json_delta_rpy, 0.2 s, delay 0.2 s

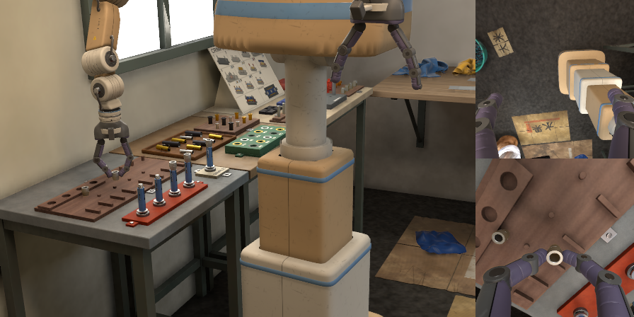R 118 -528 62, 0 0 -100, -67 74 0, 14, tips 0 -16 146, 0 15 146. L 294 284 415, 0 0 -100, 0 -100 0, 126, tips 0 75 146, 0 -74 147. Base. Camera 1383 713 641, -79 -53 -30, -54 84 -3

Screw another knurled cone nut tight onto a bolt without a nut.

{"right": {"position": {"x": 1.0, "y": 18.2, "z": 7.2}, "rotation": {"roll": 0.2, "pitch": 0.0, "yaw": 8.0}, "grip": 0.00}}
